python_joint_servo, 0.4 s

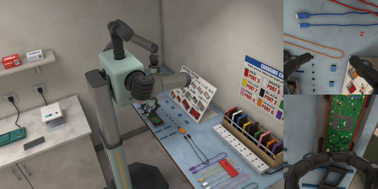R joints 73 -10 -113 100 -73 -20 6, 274 99 892, -1 0 -100, -97 -25 1, 2, tips 0 -11 129, 23 99 132, 0 9 130, -23 103 129. L joints 103 60 -125 115 -66 -5 -38, 438 339 992, 0 1 -100, 100 -1 0, 64, tips 0 41 140, 23 -101 130, 0 -40 141, -23 -103 129. Torso joints 882. Base. Camera -286 -1141 2066, 29 75 -59, 90 -43 -10
right.servo_j([1.271, -0.175, -1.971, 1.737, -1.273, -0.341, 0.099])
right.gripper.move(0.002)
right.move_thumb(0.000, -0.011, 0.129)
right.move_index(0.023, 0.099, 0.132)
right.move_middle(0.000, 0.009, 0.130)
right.move_ring(-0.023, 0.103, 0.129)
left.servo_j([1.798, 1.055, -2.188, 2.012, -1.146, -0.082, -0.670])
left.gripper.move(0.064)
left.move_thumb(0.000, 0.041, 0.140)
left.move_index(0.023, -0.101, 0.130)
left.move_middle(0.000, -0.040, 0.141)
left.move_ring(-0.023, -0.103, 0.129)
torso.move(0.882)
base.move(0.000, 0.000, 0.000)

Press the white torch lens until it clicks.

right.servo_j([1.246, -0.179, -1.996, 1.700, -1.245, -0.357, 0.067])
right.gripper.move(0.003)
right.move_index(0.023, 0.101, 0.130)
left.gripper.move(0.063)
left.move_index(0.023, -0.102, 0.130)
left.move_middle(0.000, -0.041, 0.141)
